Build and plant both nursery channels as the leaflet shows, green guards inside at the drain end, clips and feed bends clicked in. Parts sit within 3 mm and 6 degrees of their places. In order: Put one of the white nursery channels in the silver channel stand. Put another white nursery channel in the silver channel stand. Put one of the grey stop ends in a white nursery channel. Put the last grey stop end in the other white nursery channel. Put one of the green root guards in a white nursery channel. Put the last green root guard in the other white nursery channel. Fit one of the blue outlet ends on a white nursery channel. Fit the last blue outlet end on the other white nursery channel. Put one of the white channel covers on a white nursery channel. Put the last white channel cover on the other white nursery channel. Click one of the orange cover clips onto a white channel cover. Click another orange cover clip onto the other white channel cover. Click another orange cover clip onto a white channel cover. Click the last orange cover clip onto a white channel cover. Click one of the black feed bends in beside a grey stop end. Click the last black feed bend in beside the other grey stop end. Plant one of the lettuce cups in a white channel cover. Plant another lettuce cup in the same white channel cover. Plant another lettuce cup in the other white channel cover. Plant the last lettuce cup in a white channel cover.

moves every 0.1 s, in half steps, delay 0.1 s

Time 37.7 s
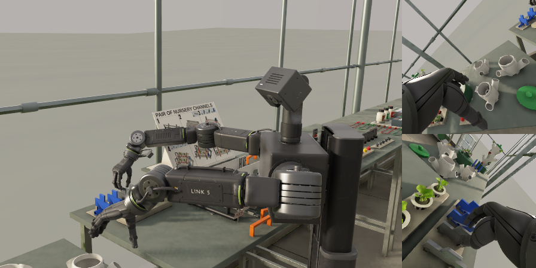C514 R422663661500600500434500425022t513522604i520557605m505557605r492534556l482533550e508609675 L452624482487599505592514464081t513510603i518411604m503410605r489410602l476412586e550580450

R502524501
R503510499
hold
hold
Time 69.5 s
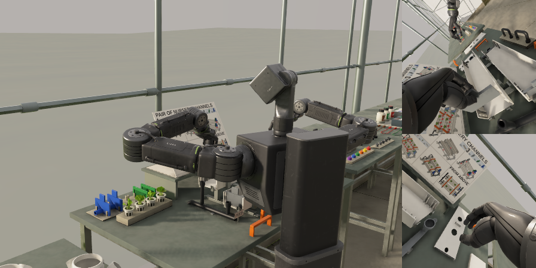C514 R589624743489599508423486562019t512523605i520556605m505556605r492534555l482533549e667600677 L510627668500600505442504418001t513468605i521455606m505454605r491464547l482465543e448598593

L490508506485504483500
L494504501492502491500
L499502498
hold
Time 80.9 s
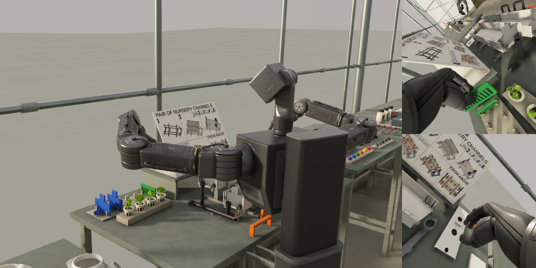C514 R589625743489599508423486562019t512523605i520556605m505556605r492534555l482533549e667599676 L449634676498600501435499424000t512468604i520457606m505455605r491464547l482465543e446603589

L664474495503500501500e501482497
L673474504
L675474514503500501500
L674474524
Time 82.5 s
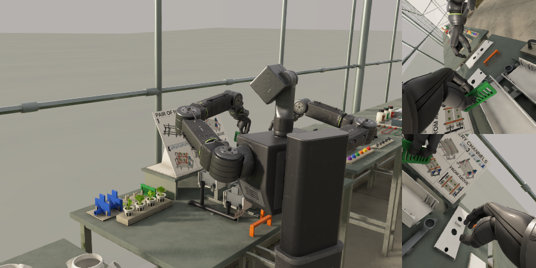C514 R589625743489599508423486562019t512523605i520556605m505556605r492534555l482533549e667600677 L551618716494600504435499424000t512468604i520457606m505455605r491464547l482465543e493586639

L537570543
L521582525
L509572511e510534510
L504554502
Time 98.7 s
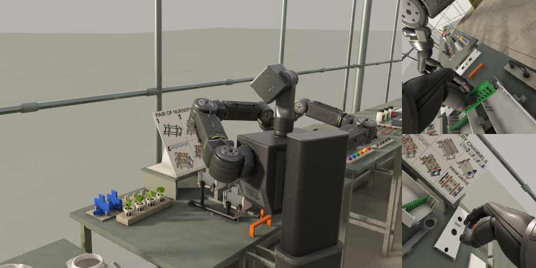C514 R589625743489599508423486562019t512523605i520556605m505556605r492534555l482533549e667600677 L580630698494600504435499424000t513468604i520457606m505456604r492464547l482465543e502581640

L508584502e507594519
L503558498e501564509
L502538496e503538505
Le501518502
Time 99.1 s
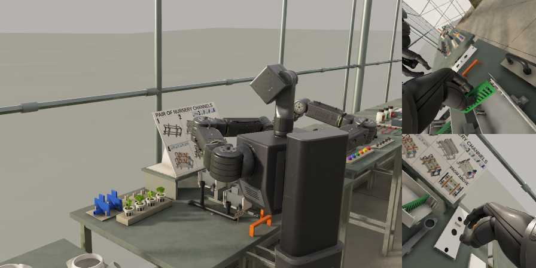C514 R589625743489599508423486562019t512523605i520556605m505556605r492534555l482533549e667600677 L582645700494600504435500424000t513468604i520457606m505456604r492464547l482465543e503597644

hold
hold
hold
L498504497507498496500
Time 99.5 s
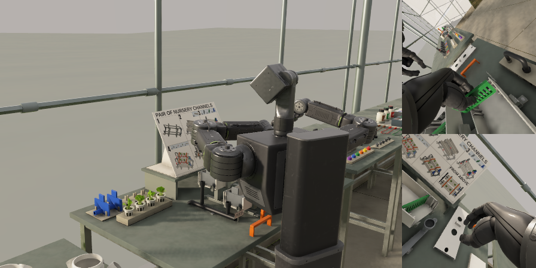C514 R589625743489599508423486562019t512523605i520556605m505556605r492534555l482533549e667600677 L582647700495600505435500424000t513468604i520457606m505456604r492464547l482465543e503599644

L496508498513498490500e482522497
L496510498e479536496
L496510498506498494500e490538499
L499510498
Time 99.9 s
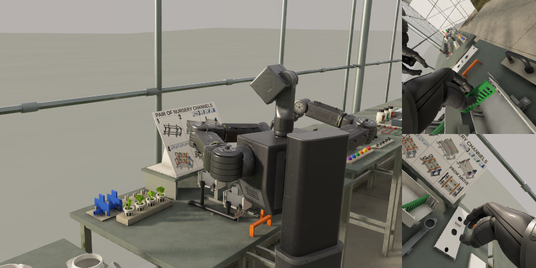C514 R589625743489599508423486562019t512523605i520556605m505556605r492534555l482533549e667600677 L582649700498600509435506424000t513468604i520457606m505456604r492464547l482465543e500602644

L501514497
L501514497
L500514496
L501510495
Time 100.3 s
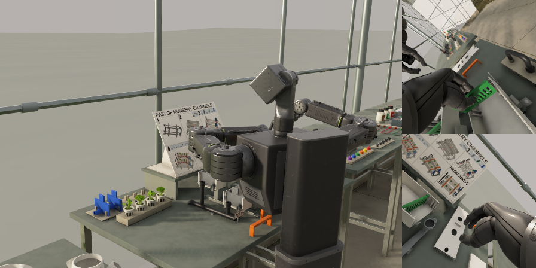C514 R589625743489599508423486562019t512523605i520556605m505556605r492534555l482533549e667600677 L582651700499599510436507423000t513468604i520457606m505456604r492464547l482465543e500605644

L503508494t501488496
L503508494498500497500
L500510496495500491500
L497508499
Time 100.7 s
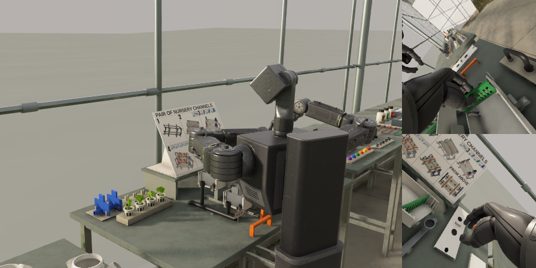C514 R589625743489599508423486562019t512523605i520556605m505556605r492534555l482533549e667600677 L583653699500600509436507423000t512469604i520457605m505456604r492464547l482465543e500607644

hold
L499502498499500498500
hold
hold
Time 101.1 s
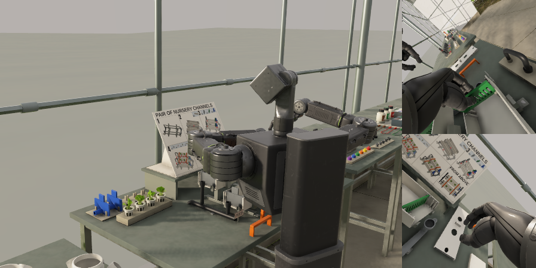C514 R589625743489599508423486562019t512523605i520556605m505556605r492534555l482533549e667600677 L583654700503600507436507423000t512469604i520457605m505456604r492464547l482465543e499608644

hold
L497506499495498496500
L496516500492496493500
L494528501492496493500
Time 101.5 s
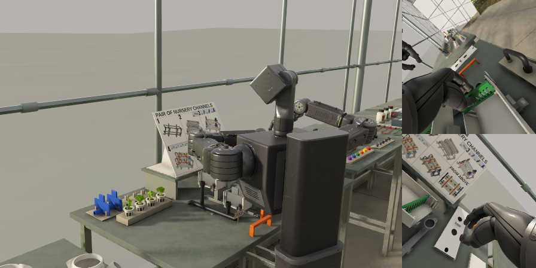C514 R589625743489599508423486562019t512523605i520556605m505556605r492534555l482533549e667600677 L583654700503600507436507423000t512469604i520457605m505456604r492464547l482465543e499609644

L496538500494498494500
L497542499e502540496
L499542498e507550496
L499530498e504540495
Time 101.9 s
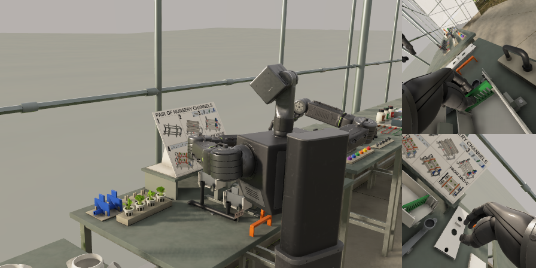C514 R589625743489599508423486562019t512523605i520556605m505556605r492534555l482533549e667600677 L582660700506600503438506422000t512469604i520457605m505456604r492464547l482465543e499613643

hold
hold
hold
Lt502490497i499505498m499505498
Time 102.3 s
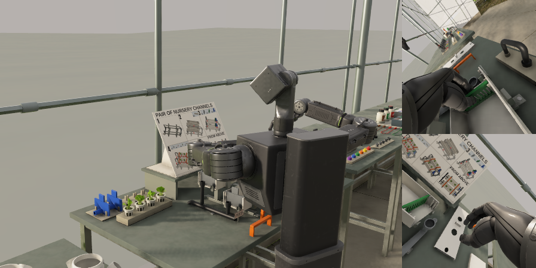C514 R589625743489599508423486562019t512523605i520556605m505556605r492534555l482533549e667600677 L582664700507600503438506422000t512469604i519457605m505456604r492464547l482465543e499618643

L499498498t501497499i500502499m500502499
Lt500501500i500499500m500499500
Lt500501500i500499500
Lt500501500i500498500m500498500
Lt500502500i500497500m500497500
Lt500506500i499493500m500493500r500501501l500500501
Lt500508500i500490500m500492500r500500503l501502502
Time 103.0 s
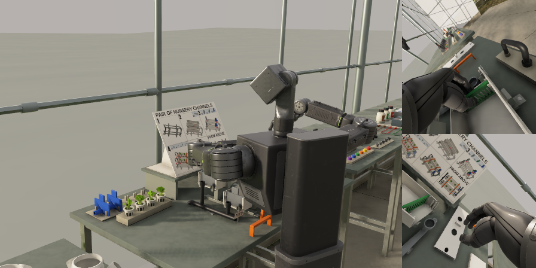C514 R589625743489599508423486562019t512523605i520556605m505556605r492534555l482533549e667600677 L582664700507600503438506422006t512472604i520454605m505453604r492464547l482465543e500618643

Lt500505500m500493501r500501504l500501504
Lt500501500l500501503
L498488497r500502504
L498472497r500501504l500500501
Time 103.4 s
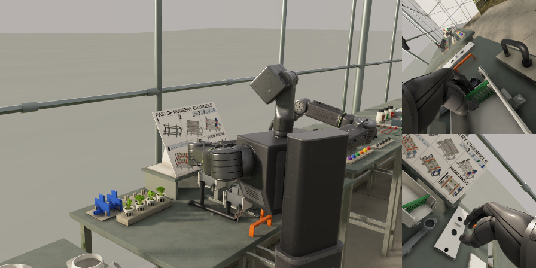C514 R589625743489599508423486562019t512523605i520556605m505556605r492534555l482533549e667600677 L582664700507600503438506422020t512478604i520445605m505445605r492465551l482467546e500618643

L498456497r500501503l500500501
L501450497l500500501
L501456497r500500501l500500501
L501468497l501500503
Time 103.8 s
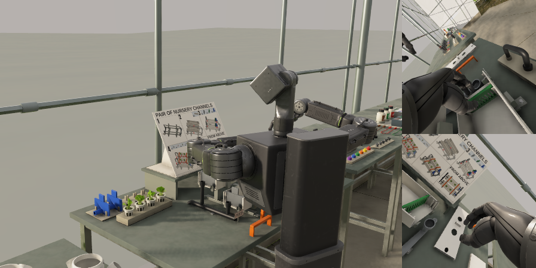C514 R589625743489599508423486562019t512523605i520556605m505556605r492534555l482533549e667600677 L582658700507600503438506422020t512477604i520445605m505445605r492466555l482467548e499616643

L499478498
Ll500500501
hold
hold
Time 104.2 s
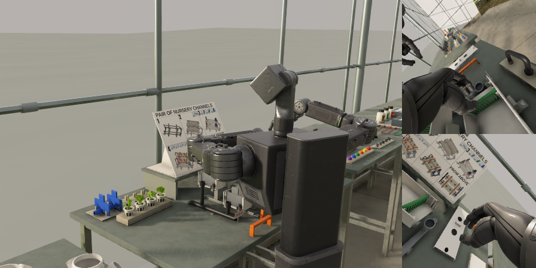C514 R589625743489599508423486562019t512523605i520556605m505556605r492534555l482533549e667600677 L582654700507600503438506422020t512477604i520445605m505445605r492466555l482467550e499613643

hold
R498496497 L500496496
R498486497e498486501 L500488496e503488501
R498472497e498472501 L500474496e503474501
R501458497e498458501 L499458498e503458501
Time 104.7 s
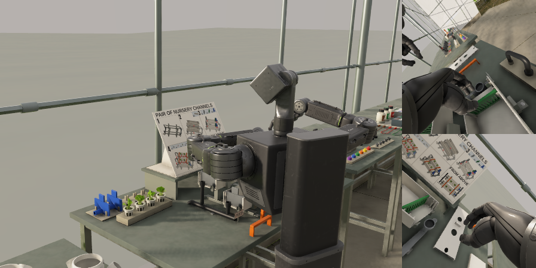C514 R589624743489599508423486562019t512523605i520556605m505556605r492534555l482533549e667599677 L582653700507600503438506422020t512477604i520445605m505445605r492466555l482467550e499613643

R500446496e498450501 L498446497e503450501
R501436497e497446502 L499436498e503444501
R500438496e498446504 L500438496e503446501
R499438498e498446504 L501440497e503444501
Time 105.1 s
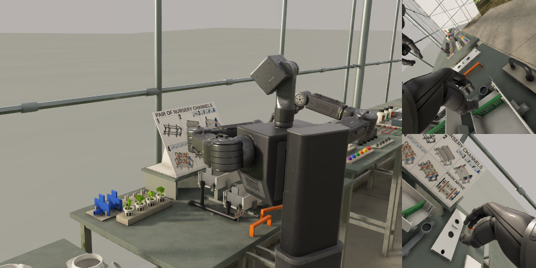C514 R589614743489599509423486562019t512523605i520556605m505556605r492534555l482533549e667592677 L582644700507600503438506422020t512477604i520445605m505445605r492466555l482467550e499605643

R498442497e498444501 L501442497e503444501
R499442498e498444501 L499442498e503446501
R500448496e498448501 L498448497e503450501
R500450496e498450501 L498450497e502452499
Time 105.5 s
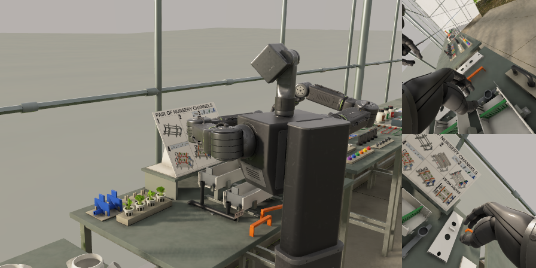C514 R589604743489599508423486562019t512523605i520556605m505556605r492534555l482533549e666580677 L582633700507600503438506422020t512477604i520445605m505445605r492466555l482467550e499593643

R500446496e498448501 L500448496e503448501
R498446497e498448501 L501446497e503448501
R498450497e498452501 L501452497e503454501
R498456497e498456501 L498456497e503460501
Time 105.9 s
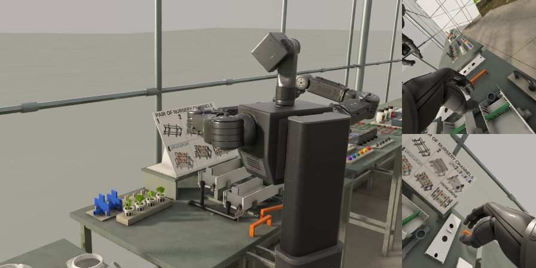C514 R589596743489599508423486562019t512523605i520556605m505556605r492534555l482533549e666574677 L582626700507600503438506422020t512477604i520445605m505445605r492466555l482467550e499587643

R501458497e498458501 L498458497e502460499
R501454497e498454501 L498452497e502456499
R500448496e498450501 L500448496e503450501
R500448496e498450501 L500450496e503452501
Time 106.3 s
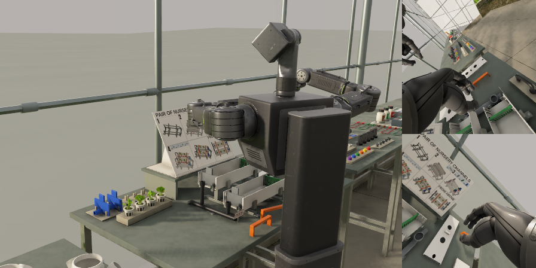C514 R589589743489599508423486562019t512523605i520556605m505556605r492534555l482533549e666566677 L582618701507600503438506422020t512477604i520445605m505445605r492466555l482467550e499579643

R500458496e498454501 L500460496e503458501
R498472497e498464501 L499474498e503470498
L499486498
hold
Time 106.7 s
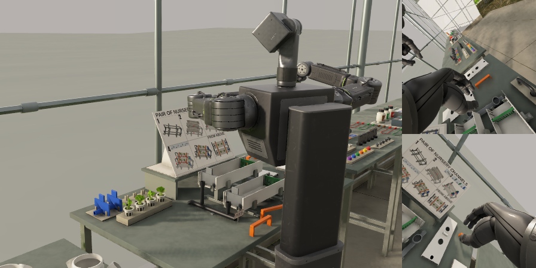C514 R589583743489599508423486562019t512523605i520556605m505556605r492534555l482533549e667558677 L582612700507600503438506422020t512477604i520445605m505445605r492466555l482467550e499572643

hold
hold
hold
B501498500
B506491499
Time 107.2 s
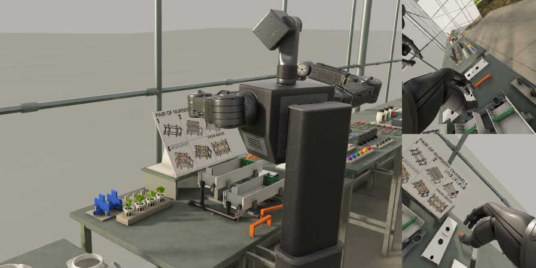C514 R589583743489599508423486562019t512523605i520556605m505556605r492534555l482533549e667558677 L582612701507600503438506422020t512477604i520445605m505445605r492466555l482467550e499571643

B512480498
B519469498
B524460497
B528453496
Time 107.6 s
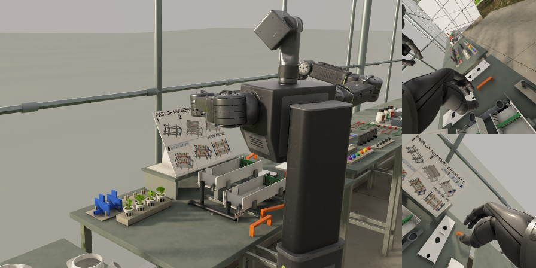C514 R593582749489599509423486563019t512523605i520556605m505556605r492534555l482533549e671557684 L586611707507600503438507422020t512477604i520445605m505445605r492466555l482467550e504571651

B531448495
L501498495 B533446496
B533446496
B531449496
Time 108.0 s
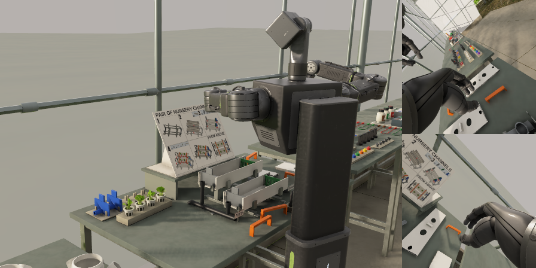C514 R607583772489599509424486564019t512523605i520556605m505556605r492534555l482533549e684558704 L600612730507600502437506423020t512477604i520445605m505445605r492466555l482467550e516571674

B528453496
B525459496
B520467497
B514478498
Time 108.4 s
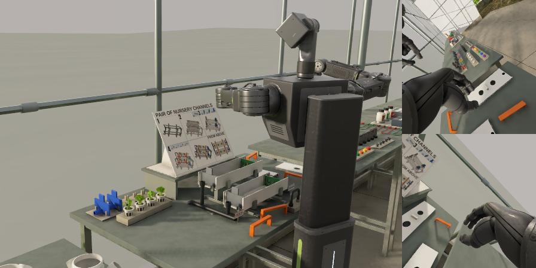C514 R620583792489599509425486564019t512523605i520556605m505556605r492534555l482533549e696557723 L612612750507600502436506423020t512477604i520445605m505445605r492466555l482467550e527571695

B507489499
hold
hold
hold
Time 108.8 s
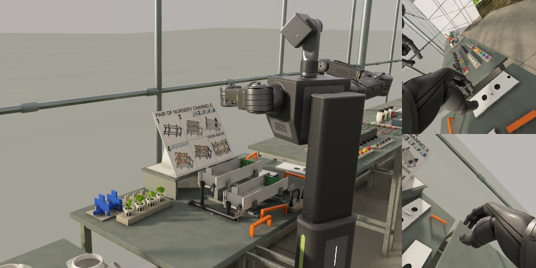C514 R624583798489599509425486565019t512523605i520556605m505556605r492534555l482533549e700557729 L616612756507600502436506424020t512477604i520445605m505445605r492466555l482467550e530571701

hold
hold
hold
hold
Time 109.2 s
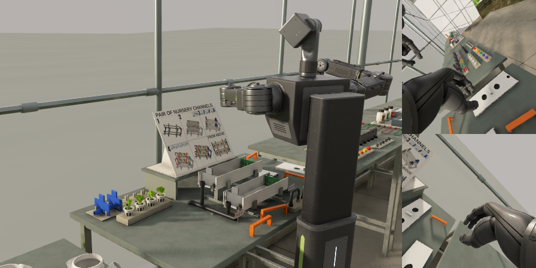C514 R624583798489599509425486565019t512523605i520556605m505556605r492534555l482533549e700557729 L616612756507600502436506424020t512477604i520445605m505445605r492466555l482467550e531571701

hold
hold
hold
hold
